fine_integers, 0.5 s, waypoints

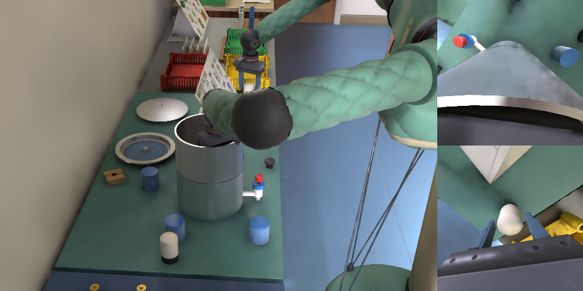R 555 -650 67, 0 0 -100, 90 -44 0, 63. L 639 100 155, 0 0 -100, 83 56 0, 47. Base. Camera 550 1469 1058, 5 -85 -52, -100 -6 0
55545,-65031,6661,26665,16555,-56,6346,63894,9952,15485,-14642,-27741,-1,4680,0,0,0

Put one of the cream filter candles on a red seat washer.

55513,-65039,6503,26564,16634,2,2532,63924,9941,15504,-14750,-27785,-31,4680,2,4,0
